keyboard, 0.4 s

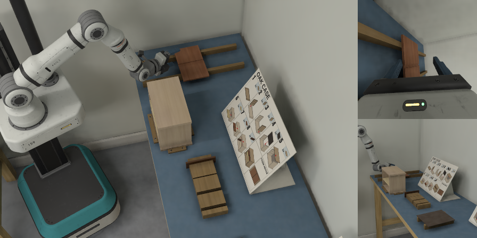R -85 1592 1525, 67 30 68, 34 -94 8, 84. Base. Camera 1680, -3 81 59, 100 4 0

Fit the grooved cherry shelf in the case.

> d6 f15 w10 i1 l3
